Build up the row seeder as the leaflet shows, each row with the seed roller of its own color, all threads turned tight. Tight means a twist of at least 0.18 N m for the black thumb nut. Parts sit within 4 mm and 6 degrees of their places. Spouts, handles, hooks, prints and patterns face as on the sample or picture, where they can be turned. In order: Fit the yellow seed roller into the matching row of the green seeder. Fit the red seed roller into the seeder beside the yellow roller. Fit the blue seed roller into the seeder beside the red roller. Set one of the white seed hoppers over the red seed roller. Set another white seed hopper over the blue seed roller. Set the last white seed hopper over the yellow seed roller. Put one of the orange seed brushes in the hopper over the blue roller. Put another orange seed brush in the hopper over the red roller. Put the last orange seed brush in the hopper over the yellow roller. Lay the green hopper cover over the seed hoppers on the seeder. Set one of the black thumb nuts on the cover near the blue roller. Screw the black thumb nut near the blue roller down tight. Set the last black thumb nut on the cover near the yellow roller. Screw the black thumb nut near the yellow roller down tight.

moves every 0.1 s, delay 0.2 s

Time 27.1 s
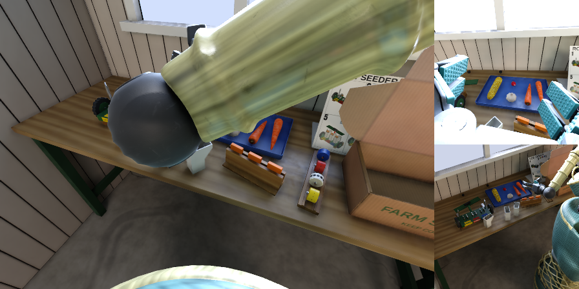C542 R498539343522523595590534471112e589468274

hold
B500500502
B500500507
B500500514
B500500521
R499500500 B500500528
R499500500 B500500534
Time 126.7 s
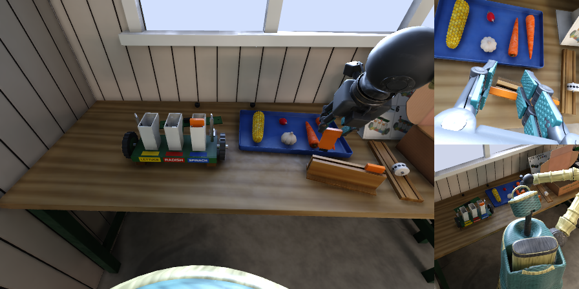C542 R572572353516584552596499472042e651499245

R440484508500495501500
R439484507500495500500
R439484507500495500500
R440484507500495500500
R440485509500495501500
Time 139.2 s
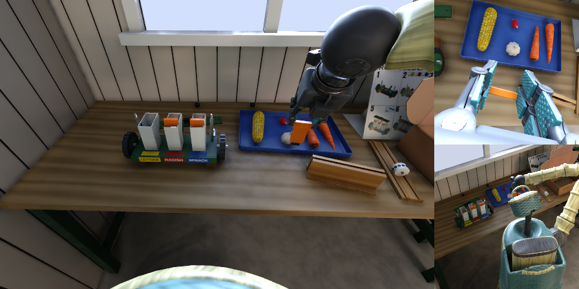C542 R550566353513584552597499478041e636486253

R437487509500496500500e456484530
R437487509500496500500
R437488510501496501500
R439488511501496501500
R439490511500496500500
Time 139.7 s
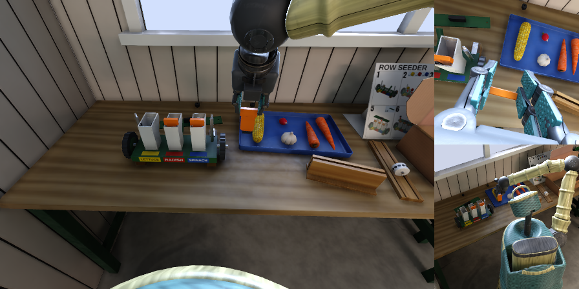C542 R516559357509585552599499484041e611476270

R437492512500496500500
R437494513501496501500
R438496514501496501500
R438498515501496501500
R440503517501496500500
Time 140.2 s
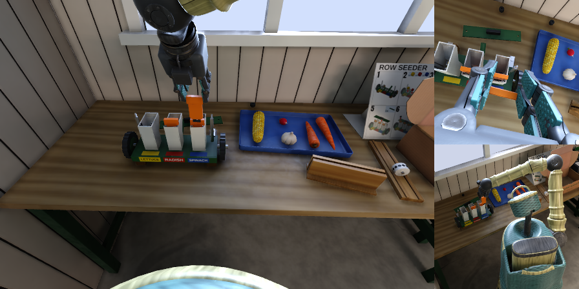C542 R482554363505585553600499491041e584472284

R443508516501497500500
R453513514501498501500
R465515511502498501500
R481516507
R492516504
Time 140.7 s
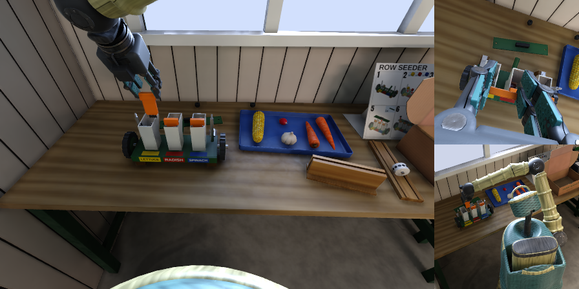C542 R450557371503585553600499496041e556476296

R498512502
R500508501
hold
hold
hold
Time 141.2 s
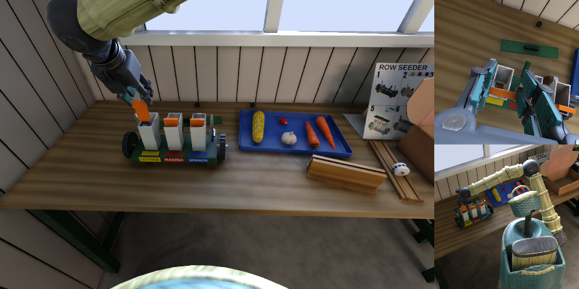C542 R444564373501584555600500498041e550478299

hold
R500503500
R500505501
R500507501
R500507500499501500500
R500506500
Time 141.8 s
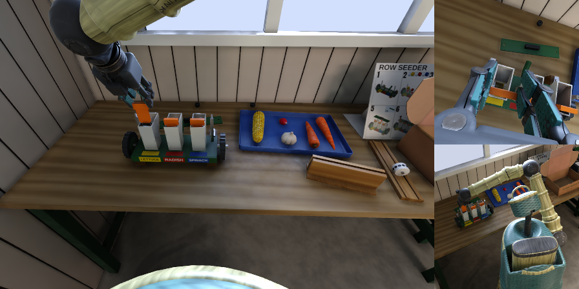C542 R445566373501584555600500498041e550479299

R500504500500500500500
R501502500
hold
R500500500
hold
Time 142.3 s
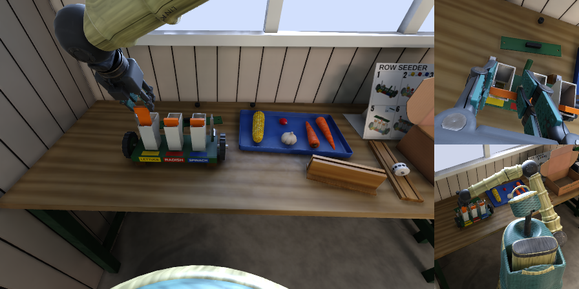C542 R445569373502584554600500497041e549479300

hold
R500504500
R500509500
R500514500
R500515500
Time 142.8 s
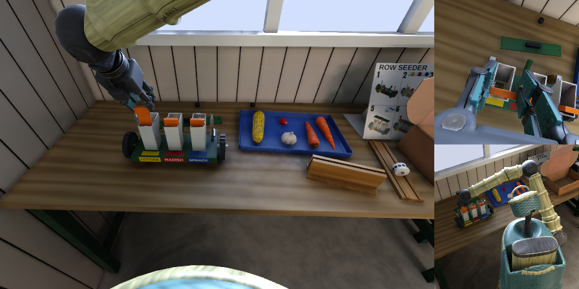C542 R445569374502584554600500497041e549480300

R500516499
R500514499
R500511500
R500506500
R500503500
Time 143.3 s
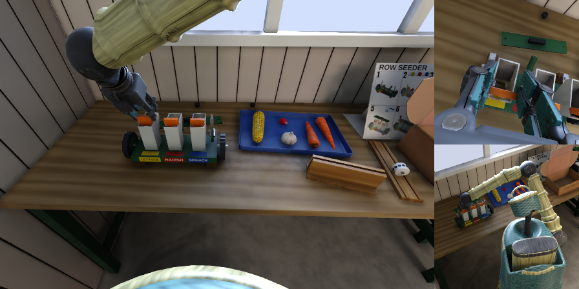C542 R445577373502584554600500497041e547481302

hold
hold
R501501500500500500513
hold
hold
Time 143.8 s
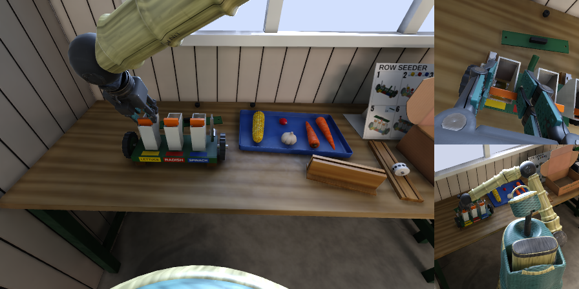C542 R445579373501584554600500497041e547482303

hold
R499497499
R499494498
R501486500
R504477504
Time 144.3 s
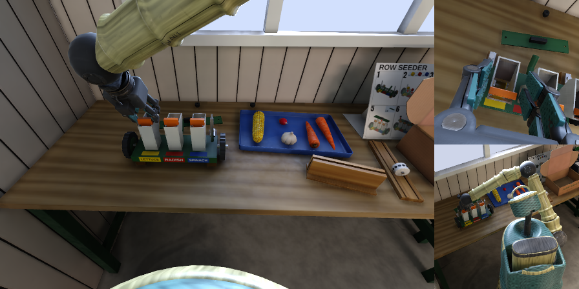C542 R445579373501584554600500497055e547482303

R510480517499498500540
R519493537499497500500
R526508551499496500500
R526519553499495500500
R524526549499495500500
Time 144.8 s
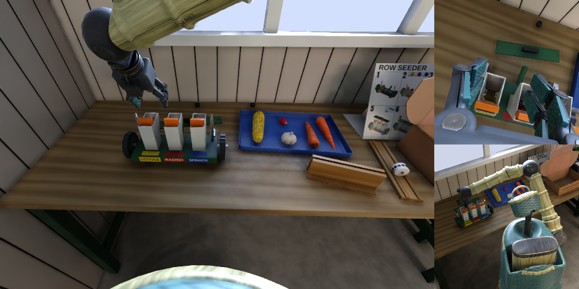C542 R451571384500585553600500500082e553483304

R524532547499495500500
R525538545499494500500
R525541541499495500500
R522542537500496500500
R517541533500497500500
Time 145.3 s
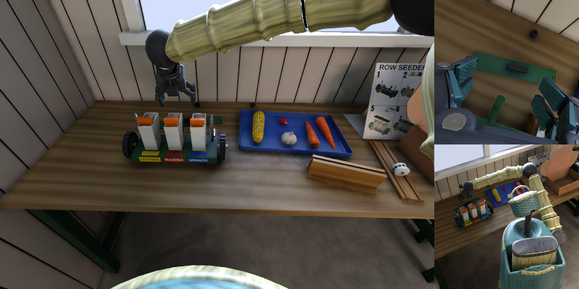C542 R464588410495587550599500510095e564500318

R511533524500498500500
R505522514
R501510505
hold
hold
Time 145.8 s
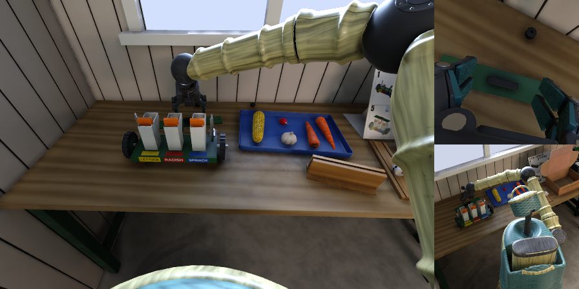C542 R471605423493587549599500514095e567515327

hold
hold
R498505501500499500500
R498511503
R499516505
R499517506
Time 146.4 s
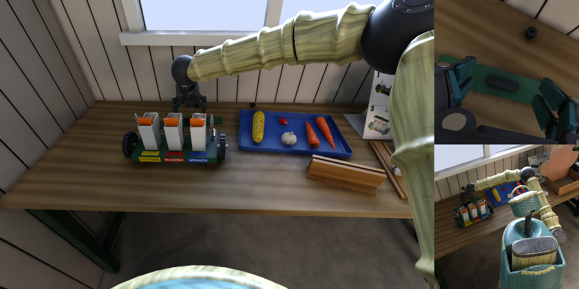C542 R471606423493587549599500514095e567516328

R499515506
R500513505
R500509503
R500505501
hold
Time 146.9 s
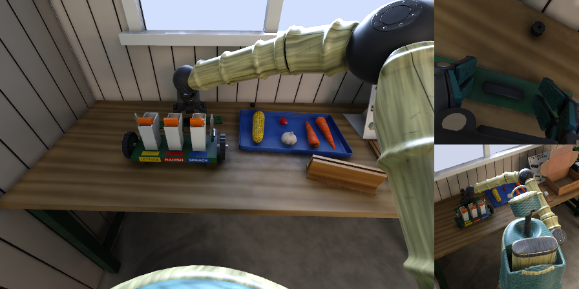C542 R470615426493587549599500515095e565521330

hold
R500500500501500500461
hold
R500500500500500500500
hold
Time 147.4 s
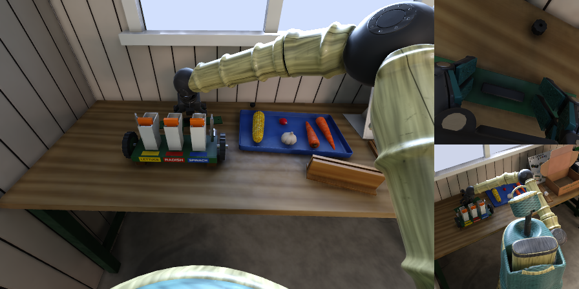C542 R470616426493587550599500515095e565522331

R500501500
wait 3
R500498500
R500494500e498495498
R499486500
R499478498
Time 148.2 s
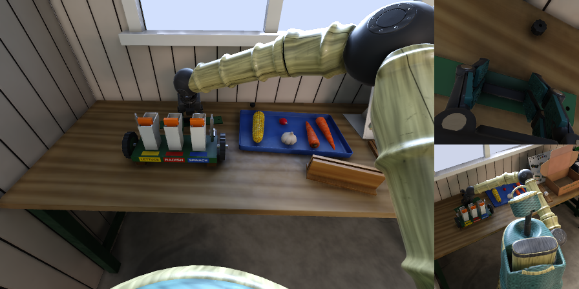C542 R470616426493586550599500515064e565521331

R499469492500501500500
R498462486500502500500
R495452478500503500500
R494448471499504500500
R494447465499506500500
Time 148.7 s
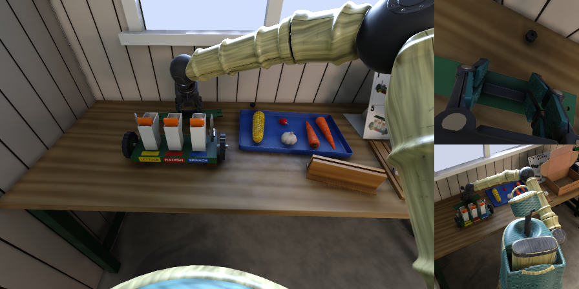C542 R470603423493586550599500513064e565514326

R494449461499506500500
R494452460500506500500
R494456461500506499500
R495465465499505499500
R496474471499503500500
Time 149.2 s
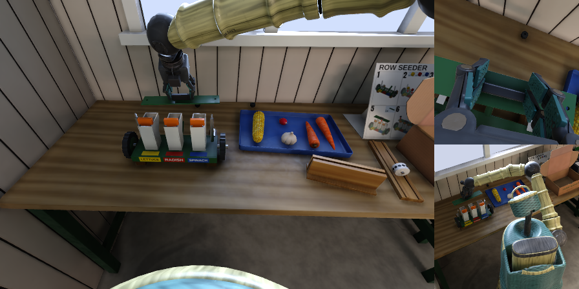C542 R467575405498586550600500503064e567494313

R498490480
R499503488499501500500
R498509495
R499506499
hold
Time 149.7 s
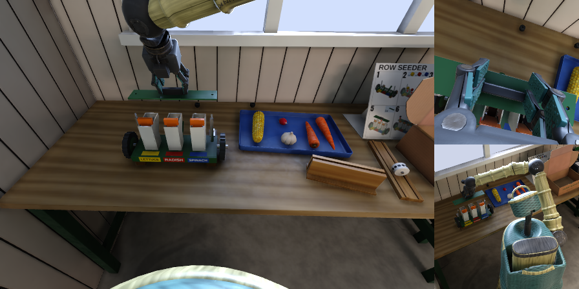C542 R465565391501587550600500498064e566486306

hold
R500500500
hold
R500500499
R500501495
R500502491
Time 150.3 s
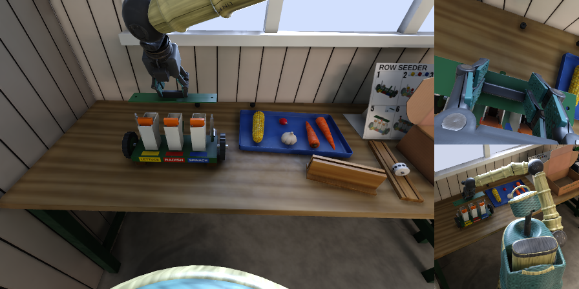C542 R465567391501587550600500498064e566486306

R500503487
R500505485
R500507486
R500510488
R500511492
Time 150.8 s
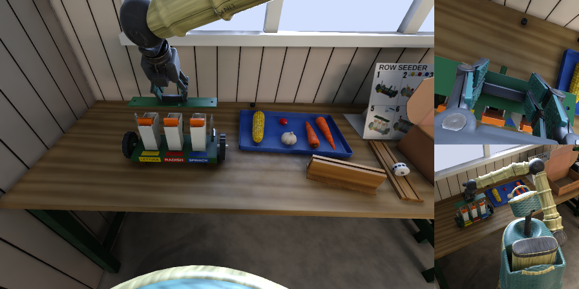C542 R465569386501587550600500498064e567484304

R500511495
R500510498
R500509499
R499508499
R499510499
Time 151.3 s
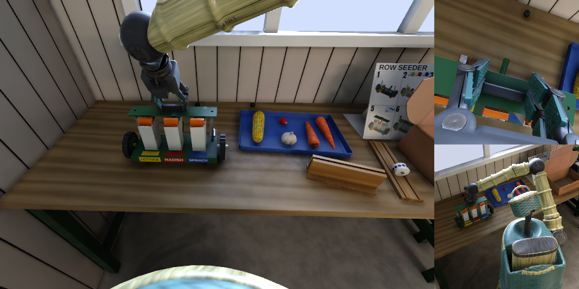C542 R465574382501587550600500498064e567484304

R499513499
R499515500e496501502
R499510502e496500501
R500500500
R501500500
